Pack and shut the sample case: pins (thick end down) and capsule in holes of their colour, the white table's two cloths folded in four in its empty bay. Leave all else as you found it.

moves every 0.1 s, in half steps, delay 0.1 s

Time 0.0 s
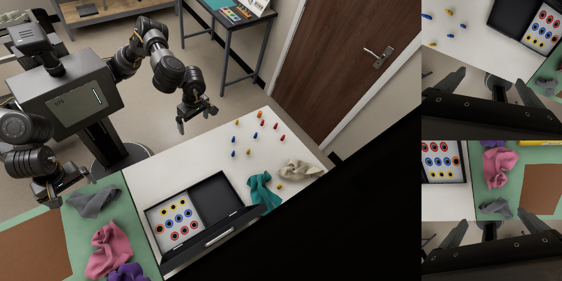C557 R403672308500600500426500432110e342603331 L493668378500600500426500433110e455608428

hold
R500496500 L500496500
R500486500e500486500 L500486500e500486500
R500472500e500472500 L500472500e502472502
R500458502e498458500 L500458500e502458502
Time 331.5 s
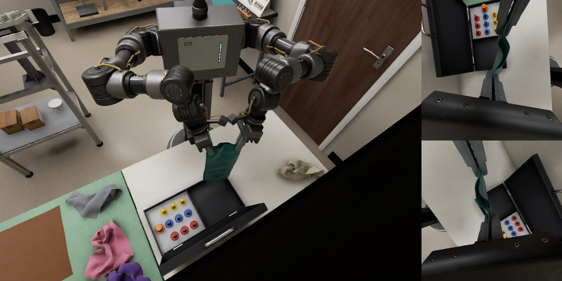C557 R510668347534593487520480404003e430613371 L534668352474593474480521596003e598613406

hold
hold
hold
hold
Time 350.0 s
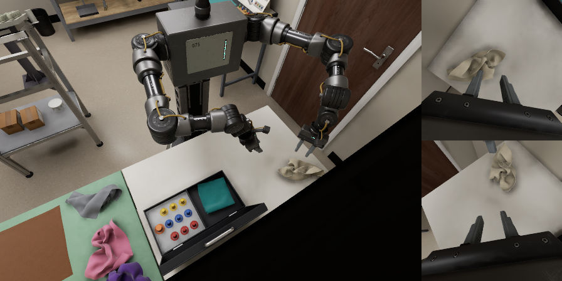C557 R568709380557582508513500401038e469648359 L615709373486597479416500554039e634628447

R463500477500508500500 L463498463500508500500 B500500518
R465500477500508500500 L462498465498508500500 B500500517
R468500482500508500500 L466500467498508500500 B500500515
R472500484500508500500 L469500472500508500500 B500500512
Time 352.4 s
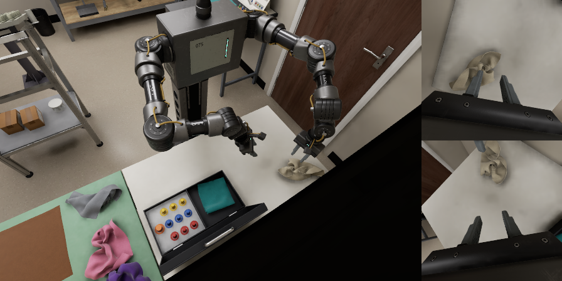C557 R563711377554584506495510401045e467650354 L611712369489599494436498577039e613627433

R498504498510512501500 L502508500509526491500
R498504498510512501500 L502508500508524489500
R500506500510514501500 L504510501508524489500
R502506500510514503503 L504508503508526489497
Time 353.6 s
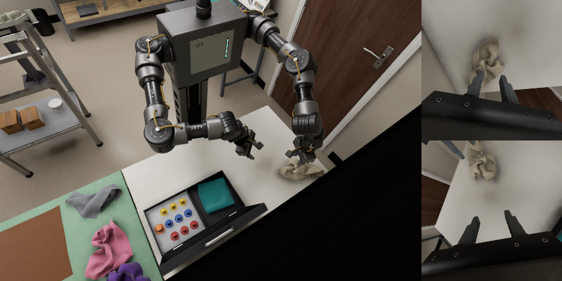C557 R563715376554584508467530410055e466655355 L613717369514599509483494598036e594629422

R500504498510514497500 L506508499504524486500
R502504500510514497500 L504508499502524486497e492508497
R500506500510514497500 L504508497502526486500
R502504500510514497504 L504508499502526486500
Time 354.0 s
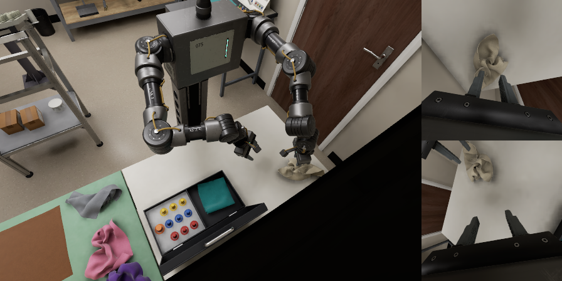C557 R563716376556582509458537417062e465658355 L614719369525596507502492600033e592630422

R502504500510514497500e490508501 L504506497500526486500
R502504500511516495500 L503506496500524486500e508498503
R500504498511516495500 L504506497500524486500
R500504498511516495503 L503510496500526486500
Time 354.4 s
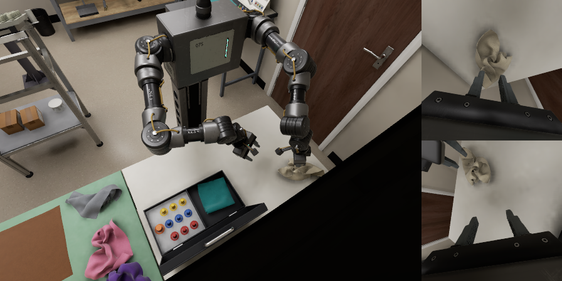C557 R563716376559580508452544424062e463660355 L614721368534594502517491598033e593630422

R500504498511514495500 L505506495498526488500e512500504
R500506500511514495500 L505506495498524488500
R502506500509516495500 L504508497498524488500
R502502498509516495503 L503508496496526487500e521502509
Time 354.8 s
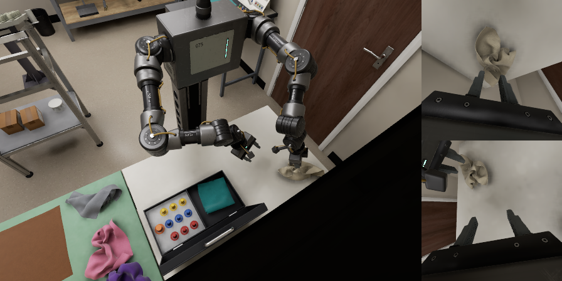C557 R563717375562578508446550433065e460664355 L615722367543590494533490594033e595629423

R500502498509514495500 L503506496496526487500e527512510
R500504498509514493500 L503506496496524487497
R502504498507512493500 L503506494495520489500e521512509
R500504498507510495500 L501506496497516492500
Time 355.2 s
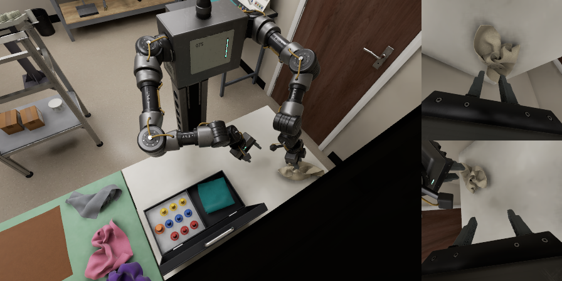C557 R563718375566575506442556441068e457667356 L616723366548586484547490587030e599631425

R502500500504508497500 L500504498497512496500
R502500500502506498503 L500502498497510496500
hold
hold
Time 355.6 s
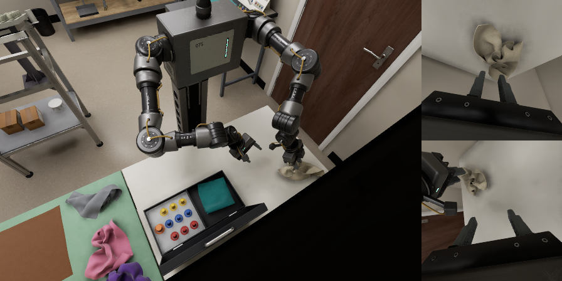C557 R564718375568574505440558445071e457669356 L616724365550584479553490584030e601631426

hold
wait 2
L502502498500498498500
L502504498501496496500
L503508496499494492500
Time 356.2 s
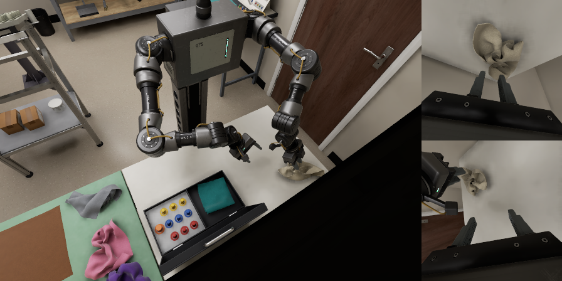C557 R564718375568574505440558445071e457669356 L616725365552583480551489585030e600632425

L505510495497492490497
L505514493497490490500
L505514493500490488500
R500500500 L507514493500490488500
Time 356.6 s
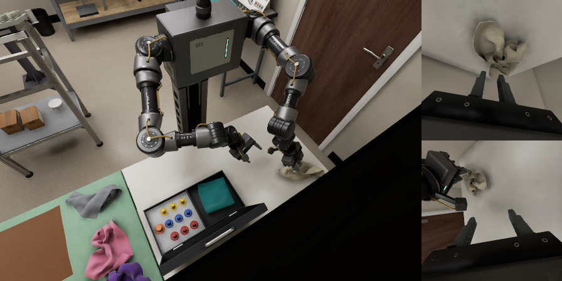C557 R564718375568574505440558445071e457669356 L618727364559579483544486588027e594637422

L505514495498490488497
L507512493498490488500
L507514495498490488500
L511516493500492488500e469550494
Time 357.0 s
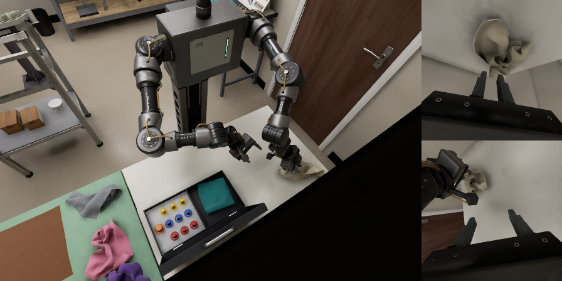C557 R564718375568574505440558445071e457669356 L619730362566573486537484592024e586644419

L515522494499492490497e474556499
L521524495e488550502
L523524495e499538506
L520520499e505530505
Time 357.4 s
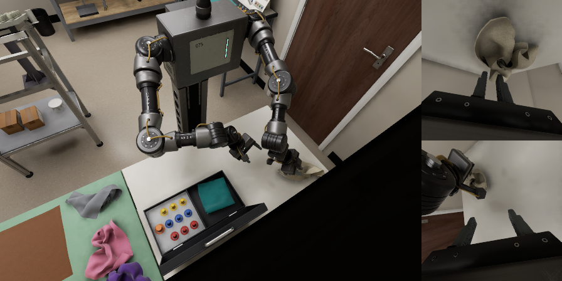C557 R564718375568574505440558445071e457669356 L622734361569571489533482593021e583654420

L514514498
L508508499
hold
hold
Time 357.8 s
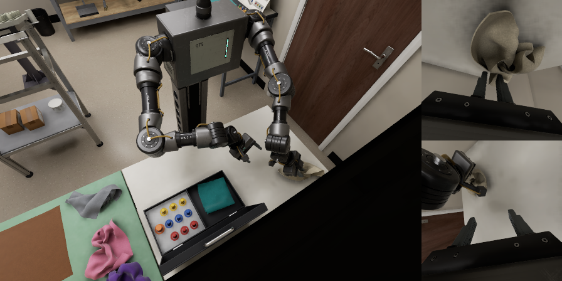C557 R564718375568574505440558445071e457669356 L624736361569571488534483593021e584656420

hold
L500498500500500500479
hold
hold
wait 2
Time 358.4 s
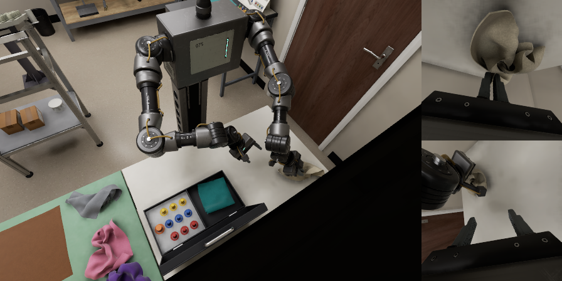C557 R564718375568574505440558445071e457669356 L624736361569571488534483593002e584656420

hold
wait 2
R504502499500500500497 L500498502500500502500
R508504497 L500496502499500504500
R515506494500500500496 L503492504499498506500
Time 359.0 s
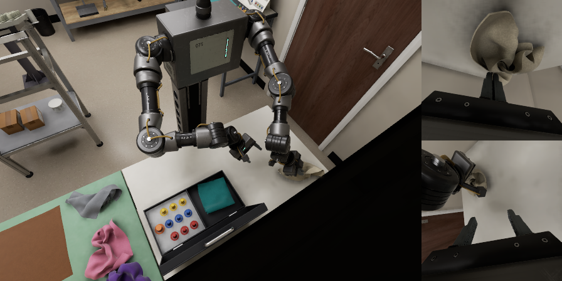C557 R565719374568574505440558445064e457669357 L624736361568572488534483593002e585655420

R521508491500500500490 L503490506501498510500
R528510488 L505488509500498514500
R530512486500502498497 L505486509500498516500
R528512488 L505484509500498518500
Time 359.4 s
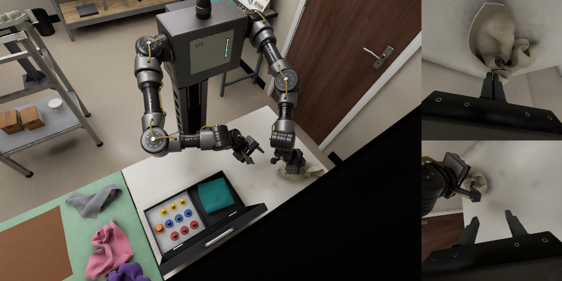C557 R570721372568573505440559445055e461670358 L625734362562577489534486593002e591651422

R524510489500500500497 L503484508500498518500
R519506490 L505486509500496516500
R517506492500500500497 L505488509500496516500
R515508494 L505490509500494518500
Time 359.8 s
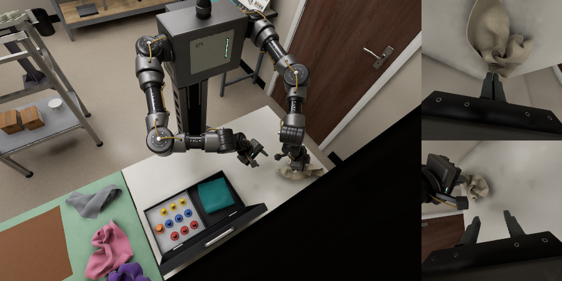C557 R574723370568573505440559445049e465671359 L626731364552585490533491594002e598646424

R515508494 L505488509498494518500
R515506496 L505490509498494516500
R515506496500500500496e514496502 L507492511498492516500
R515508496e514496502 L507492509498492518500
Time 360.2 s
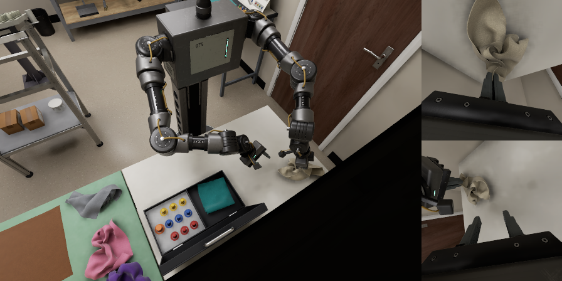C557 R577724369568573505440559446045e468671359 L627729366542590491529496596002e604643427

R513508494 L507492509496492518500
R515508496 L507494509496492516500
R517508496500500500494 L507494509496490516500
R519510494 L507492507496490516500
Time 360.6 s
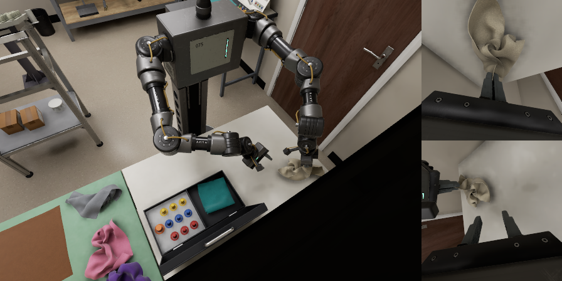C557 R580726368568573505440559446039e471671360 L628728368534594491524500597002e609642430

R519512492500500500497 L507492507496492516500
R521512493 L507494509496492516500
R521514493500500500496 L507494509496490518500
R523514495 L507494509496488518500
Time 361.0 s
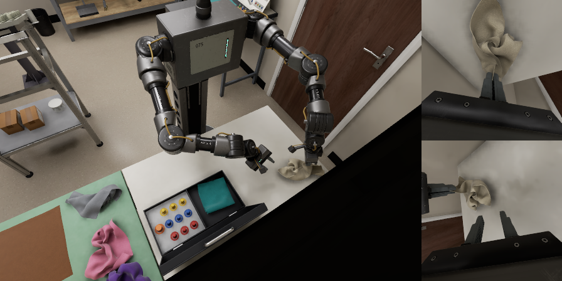C557 R585729366568573505440559446032e475672362 L630726369522597490517506598002e614641433

R523514495500500500497 L507494509494488517500
R521512493 L507494509494490515500
R521512493 L507492507494490515500
R517510494 L507494505494492513500
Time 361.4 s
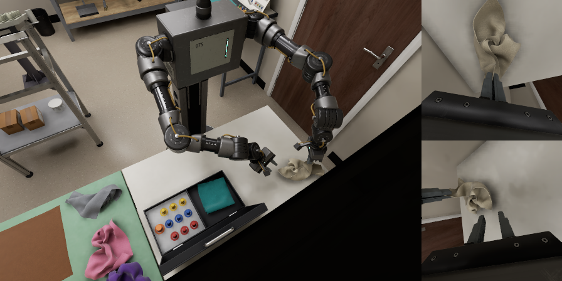C557 R589732365568573505440559446029e480672364 L632725371512598488508511599002e619641437

R515508496500500500497 L503496504495492509500
R511504495 L503498504497494508500
R506502497
R502500498
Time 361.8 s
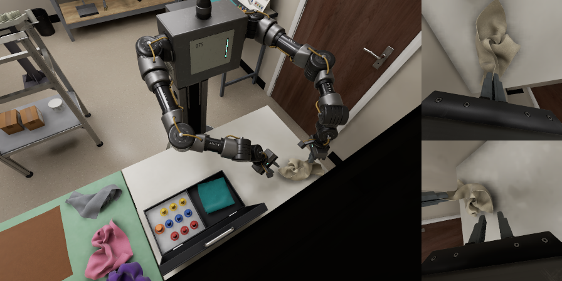C557 R591733364568573505440559446026e483672365 L632725372508599486505513599002e622641440

L500498500
R500500502
hold
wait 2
R504504501
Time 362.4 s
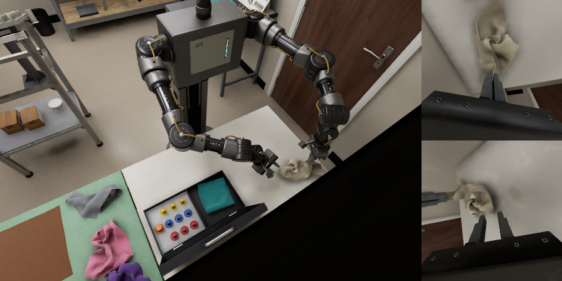C557 R591733364568573505440559446026e483673365 L632724372508599486505513599002e622641440

R510510501498500500494
R518518502
R524522501500500500496
R528526504
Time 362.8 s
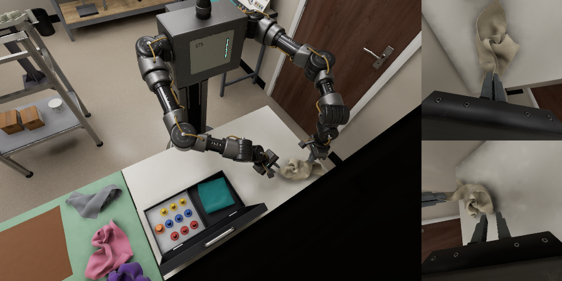C557 R594735365568573505440559445018e486674368 L632724372508599486505513599002e622641440

R526526503
R522524503
R518522500
R516518502
